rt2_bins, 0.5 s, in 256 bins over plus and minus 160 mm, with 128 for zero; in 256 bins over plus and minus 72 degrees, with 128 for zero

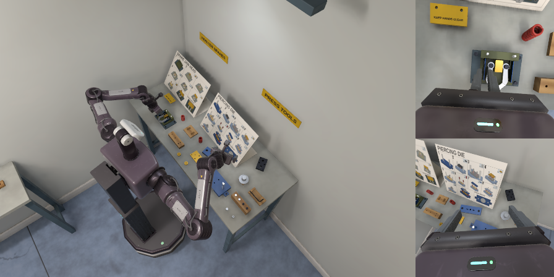R 437 -311 1208, 65 20 -73, 29 -96 0, 110. L 490 348 914, 33 -5 -94, -16 -99 0, 13. Base. Camera -188 -745 2591, 38 35 -85, 69 -72 1

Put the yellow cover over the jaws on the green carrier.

0 128 128 128 128 128 128 0 128 128 134 128 128 128 133 128 128 128
